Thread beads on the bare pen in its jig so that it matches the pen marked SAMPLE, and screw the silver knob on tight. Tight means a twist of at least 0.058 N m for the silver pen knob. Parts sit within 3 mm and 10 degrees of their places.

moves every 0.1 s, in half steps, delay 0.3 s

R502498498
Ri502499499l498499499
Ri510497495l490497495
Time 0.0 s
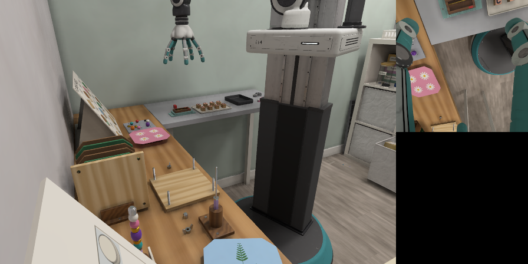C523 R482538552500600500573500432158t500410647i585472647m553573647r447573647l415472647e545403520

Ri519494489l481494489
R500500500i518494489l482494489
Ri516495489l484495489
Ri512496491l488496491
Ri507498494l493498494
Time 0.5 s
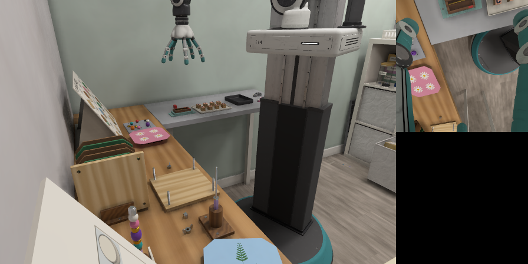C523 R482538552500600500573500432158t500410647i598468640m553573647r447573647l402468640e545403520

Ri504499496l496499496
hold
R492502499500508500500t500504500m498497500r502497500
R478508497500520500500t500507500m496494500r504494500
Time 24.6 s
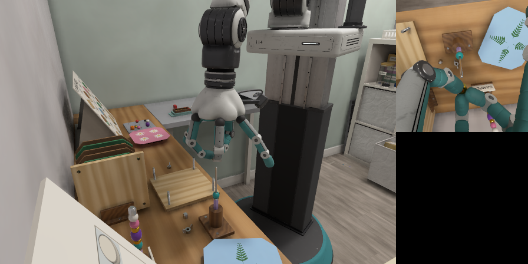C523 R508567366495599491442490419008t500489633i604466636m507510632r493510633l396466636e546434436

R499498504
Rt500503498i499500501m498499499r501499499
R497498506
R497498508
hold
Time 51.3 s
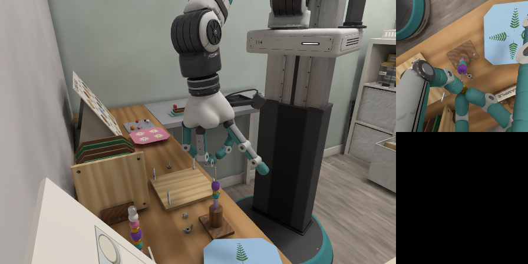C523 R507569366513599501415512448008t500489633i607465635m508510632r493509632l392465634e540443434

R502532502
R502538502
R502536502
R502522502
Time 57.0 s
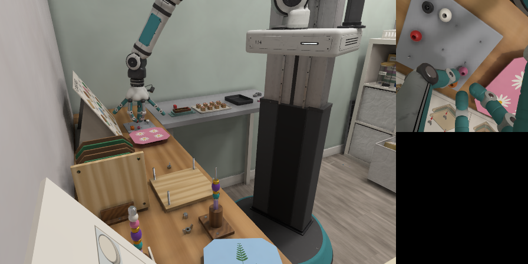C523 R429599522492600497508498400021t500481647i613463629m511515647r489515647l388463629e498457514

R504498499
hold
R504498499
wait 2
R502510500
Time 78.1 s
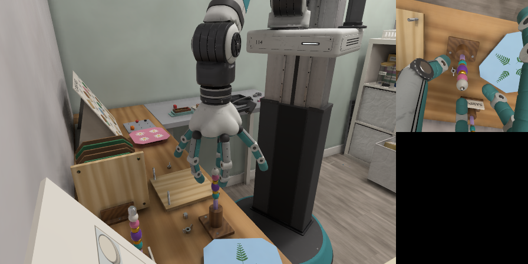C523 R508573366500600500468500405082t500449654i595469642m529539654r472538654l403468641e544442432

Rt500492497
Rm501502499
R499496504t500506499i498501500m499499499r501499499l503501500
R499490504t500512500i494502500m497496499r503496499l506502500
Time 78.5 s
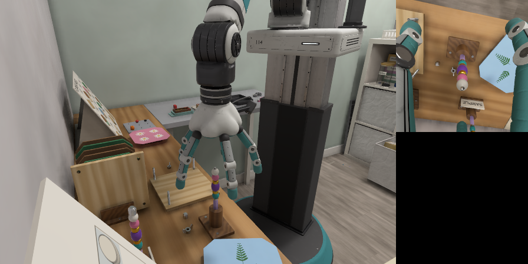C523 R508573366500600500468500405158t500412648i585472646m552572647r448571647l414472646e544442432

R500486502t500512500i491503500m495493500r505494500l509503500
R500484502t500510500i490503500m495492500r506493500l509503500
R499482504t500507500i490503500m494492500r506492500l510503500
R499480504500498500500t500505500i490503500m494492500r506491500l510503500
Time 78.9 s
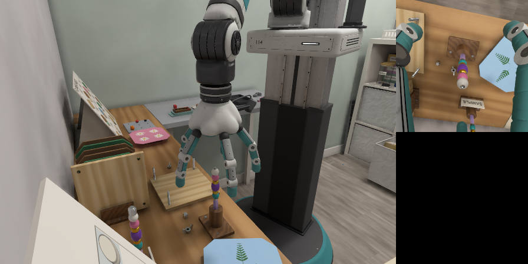C523 R507572366500600500468500405152t500418647i581474647m550569647r450569647l419474647e544441432

R495478505500496500500t500504500i490503500m493491500r506491500l511503500
R486476510500490500500t500504500i489504500m493491500r507491500l511503500
R480476513500482500500t500506500i489504500m493491500r507491500l511504500
R476480515500478500500t500507500i489504500m494491500r507491500l511504500
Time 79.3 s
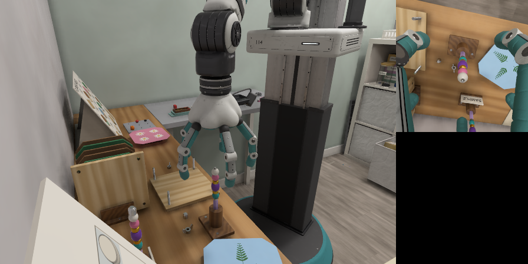C523 R507569366500600500469500405130t500427647i569478647m543559647r457559647l431478647e544439433

R472486516500476500500t500508500i489503500m494491500r507491500l511504500
R463494519500468500500t500508500i489503500m493491500r507490500l511504500
R459498523500462500500t500508500i489504500m493491500r507490500l511504500
R456502524500462500500t500508500i489504500m493490500r507490500l511504500
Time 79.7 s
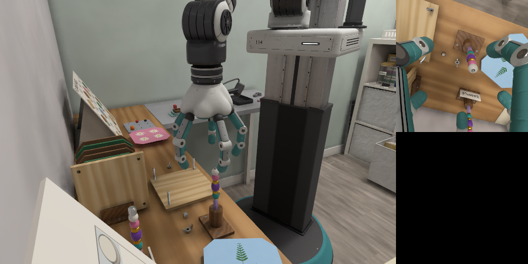C523 R503564368500600500483500401108t500434647i556482647m535549647r465549647l444482647e543437436

R461504523500466500500t500509500i488504500m493490500r507490500l512503500
R474510517500476500500t500510500i488504500m493490500r507490500l512503500
R485516510500486500500t500511500i488504500m493490500r507490500l512503500
R491528507500492500500t500511500i489504500m493490500r507490500l511504500
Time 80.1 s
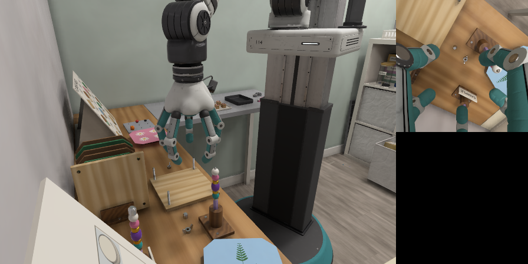C523 R493565372500600500511500401083t500444647i544486647m527538647r473537647l456486647e539437438

R493536505498496500500t500511500i489503500m493490500r507490500l511504500
R495538505498498500500t500511500i488503500m493490500r507490500l512504500
R497538504t500511500i488504500m493490500r507490500l512504500
R500536502t500511499i494502499m496495499r504495499l506502499
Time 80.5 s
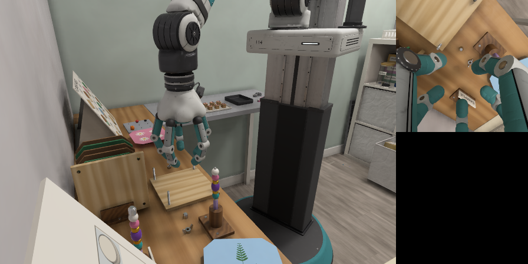C523 R490570374500600500521500402056t500457647i530491647m519527647r481526647l470490647e536441438

R501536504t500511499i495502499m496495499r504495499l506502499
R501534504t500511499m497496499
R500534502t500505500m499498499r501498499l502501499
R500536502t500502499i493502497m496494497r504494497l507502497
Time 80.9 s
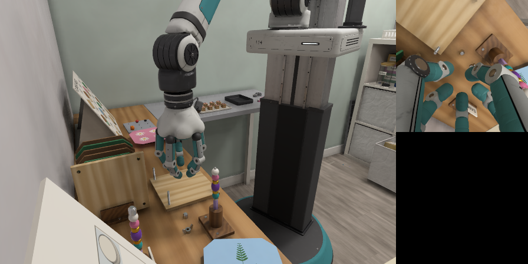C523 R489579374500600500522500402031t500471647i519494647m513517647r488517647l481494647e534447436

R500534502t500500501i499500500m499499500r500499500l501500500
R499534504t500504501m500500501r500500501
R501534504
R500528502t500502499i499500500m499499500r501499500l501500500
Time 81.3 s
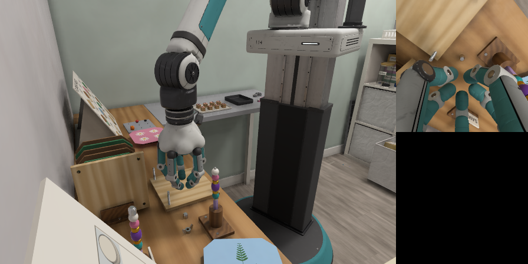C523 R489587374500600500522500402020t500478646i515495645m509513645r491513645l486495645e533453434

R500522502t500502499i501500500m500501500r500501500l499500500
R501518504
R501514504
R500510502l499500501
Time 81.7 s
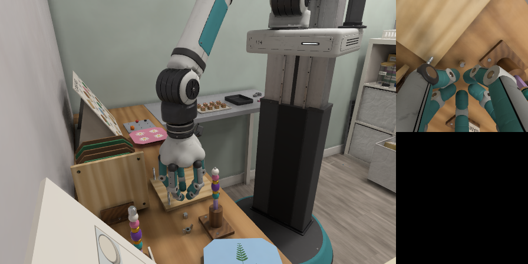C523 R489594374500600500522500402018t500481646i515495646m510513646r490513646l485495646e531458433

R500508502
R500504502
hold
hold
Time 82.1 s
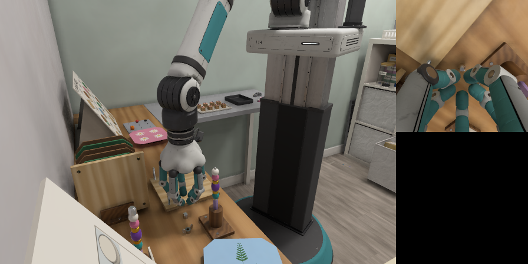C523 R490598374500600500522500402019t500483646i516495646m510514646r490514646l484495646e531461432

R501500504
R499514504
R499530504500498500500
R500538502
R502540502
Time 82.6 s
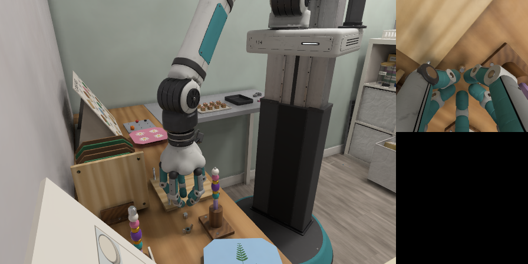C523 R490599374500600500522500402019t500483646i517495646m510514646r490514646l483495647e531462432

R502534502
R499522504
R499510504
hold
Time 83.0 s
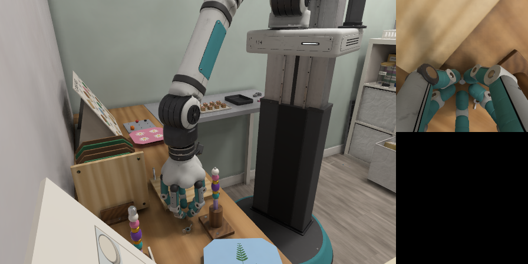C523 R490608374500600500523500403019t500483646i517495646m510514646r490514646l483495647e530469431

hold
Rt500501500i499500500m500499500r501499500l502501499
Rt500504500i496501500m498496500r502496500l505502499
Rl505501500
Rt500504500i496501500m497496500r503496500l504501500
Rt500500499i499500499m499499499r501499499l501500499
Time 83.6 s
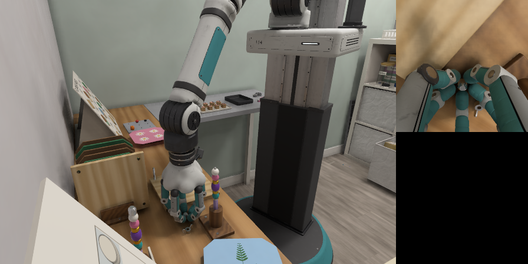C523 R490610375500600500523500403019t500483646i516495646m510514646r490514646l484495647e530472430

Rt500502498i497501497m497497497r503497497l504501497
R500496502
R500482502t500502499i497501498r502497498l503501498
R500462502t500501500m498498499
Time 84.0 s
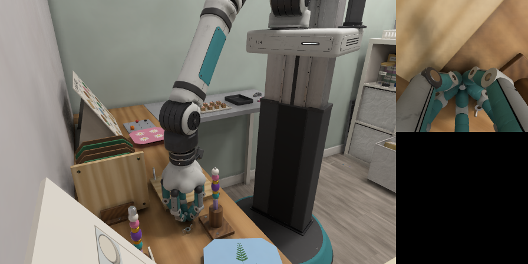C523 R490610375500600500523500403011t500486646i513495646m508511647r492511647l487496647e530472430

R500440502
R502424502r502498499
R502416502500496500500
R504414501502490500500
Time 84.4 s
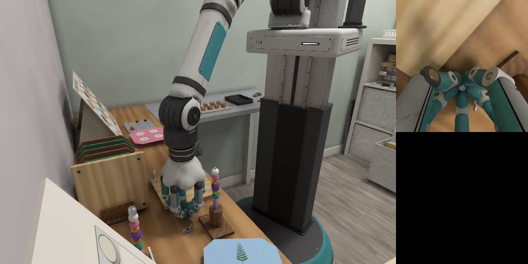C523 R489606374500600500523500403010t500487645i513495645m508511646r492510646l488496646e530469431

R510408499502472500500i498501499
R517406496500454500500
R521412493500434500500t500502499
R527422492502418498500
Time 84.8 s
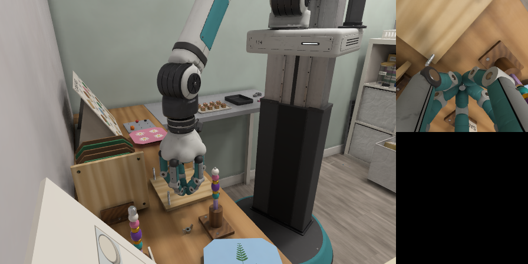C523 R490589374500600500526500404010t500486646i513495645m508511646r492510646l488496646e533454433

R529440492502412498500
R530458490500410500500m498497498
R528474490500410500500
R529482492500410498500
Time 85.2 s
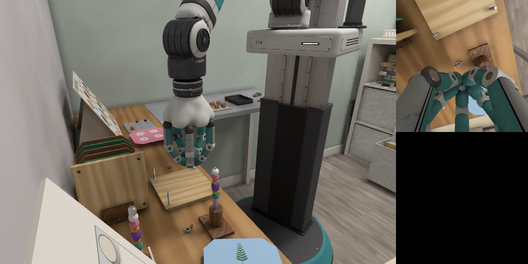C523 R495570372499600500569500427010t500487645i513496645m508511646r492510646l488496646e538440437

R529490492500410498500
R529494492500410500500
R530498490500410500500
R530500490500414500500
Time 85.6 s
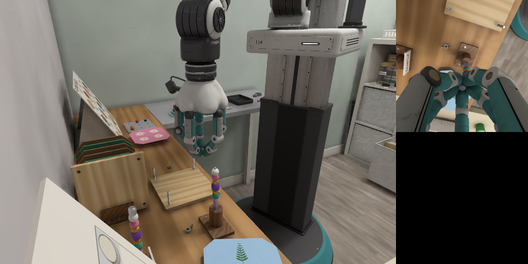C523 R501563370500600500599500488010t500487645i513496645m508510646r492510646l488496646e543435437

R523504493500426500500
R517506496498444500500
R508504499498470500500
hold
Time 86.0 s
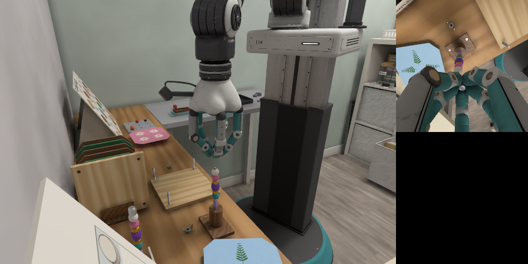C523 R508563367500600501584500554010t500487645i513496645m508510646r492510646l488496646e546435436

hold
R494508503500500500500
R486516502
R486520500
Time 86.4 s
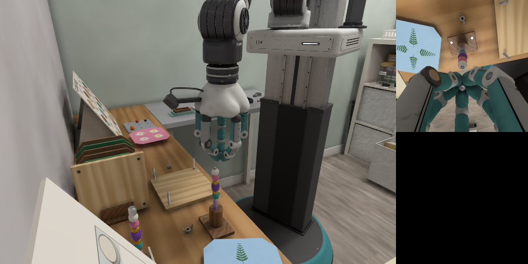C523 R510564366499600500567500574010t500487645i513496645m508510646r492510646l488496646e547435435

R492518501
R496512501
R499508504
R499504504
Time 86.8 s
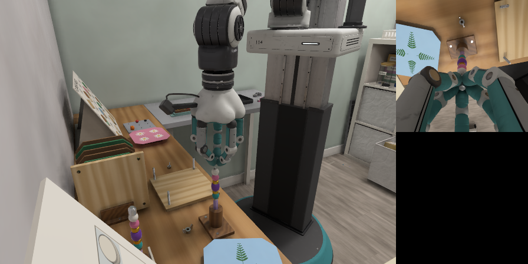C523 R508568366500600500567500574010t500487645i513496645m508510646r492510646l488496646e545438434

hold
hold
R501500504500544500500
R501500504500590500500
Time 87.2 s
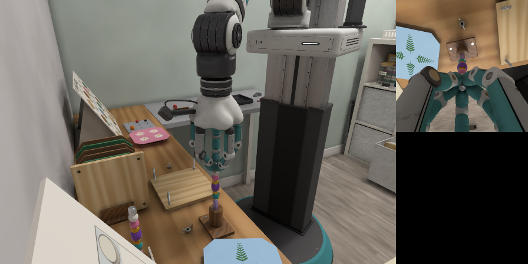C523 R507570365499600500567500574010t500487645i513496645m508510646r492510646l488496645e544439433

R500498502500604500500
R500498502498604500500
R499500504498604500500t500502499i498501500m497499499l502501499
R499500504500604500500
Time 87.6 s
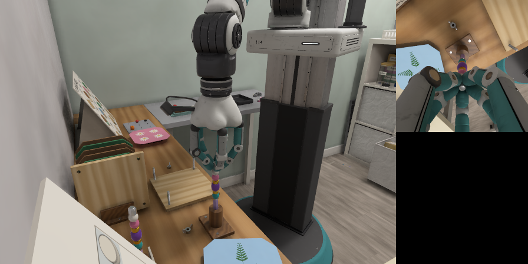C523 R508570366499600500592500539010t500487645i513495645m508510646r493510646l488496645e544440433

R500498502500604500500
R502498502500604500500
R502498502500604500500
R500498502500604500500
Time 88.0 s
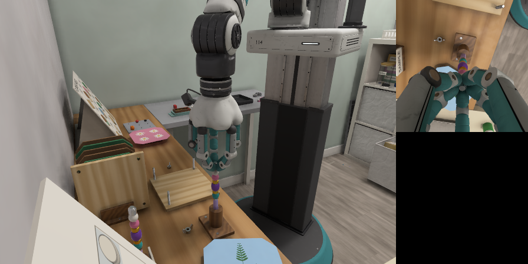C523 R507570366500600500592500461010t500487645i513495646m508510646r493511646l488497645e544440433

R499498504498604500500
R499498504498604500500
R499498504500604500500i498501499r500497499l503499499
R500498502500602500500
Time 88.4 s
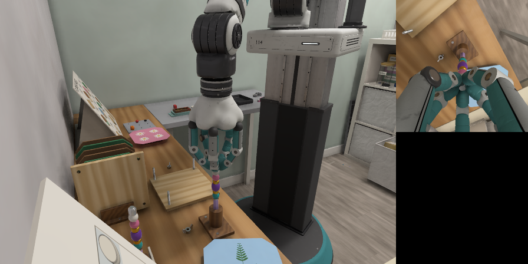C523 R508570365500600500535500406010t500487645i513495646m508511646r493511646l488497645e545440433

R500498502500602500500
R500498502500604500500
R500498502498604500500
R500498502498604500500
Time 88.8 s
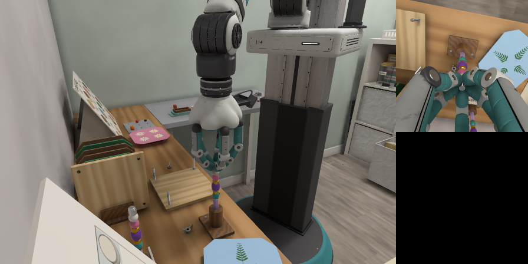C523 R508570366500600500458500409010t500487645i513495646m508511646r493510646l488496646e544440433

R499498504500604500500
R499498504500604500500
R500498502500604500500
R500498502500604500500
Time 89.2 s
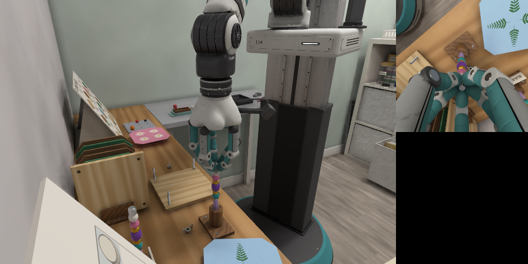C523 R508570366500600500405500468010t500487645i513495646m508511646r492510646l488496646e544440433

R500498502498604500500i497502498m499498499l502500499
R500498502498604502500
R499498504500604500500
R501498504500602500500
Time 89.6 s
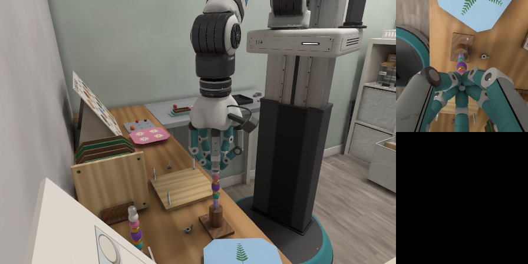C523 R508570365500600500411500546010t500487645i513495646m507511646r492510646l488496646e544440433

R500498502500604500500
R500498502500604500500
R499498504500604500500
R499498504500576500500
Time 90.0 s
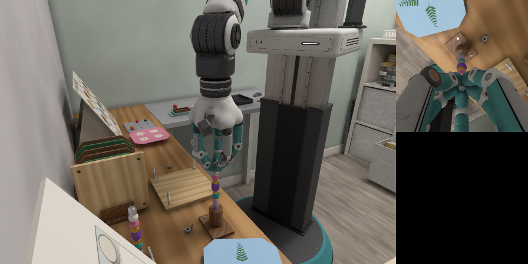C523 R508570366500600500471500596010t500487645i512496646m508510646r492510646l488496646e544440433

R500498502500532500500
hold
hold
Rr501498499
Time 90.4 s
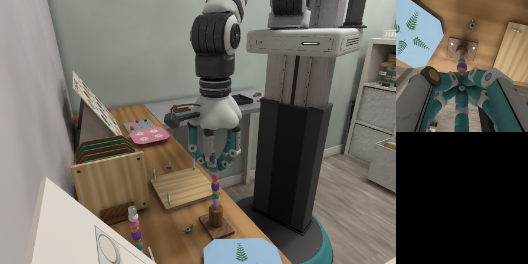C523 R507570366500600500534500594010t500487645i512496646m508510646r492510646l488496646e544440433

Rt500501499i499501499m500499499r500499499l501500499
Rt500499500i501500500m500501500r499500500l499500500
hold
Rt500499500m501501500r499501500
Rt500499500i501500500m501501500l499499500
R501498504500492500500t500498500i502499500m501501500r499502500l498499500
R501498504500454500500m501501500
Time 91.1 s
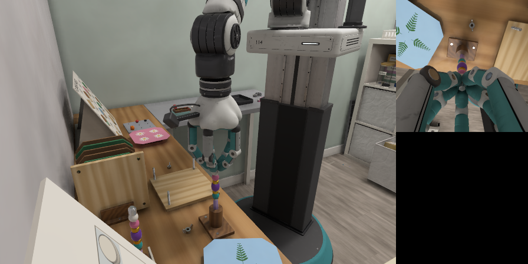C523 R508570365500600500534500594011t500486645i513495646m508511646r492511646l487496646e544440433

R500498502500416500500m501502500r499502500l498499500
R500498502500402500500t500498501i502500501r499502501l498500501
R499498504498400500500i502500501m501502501l498500501
R499496504498400500500
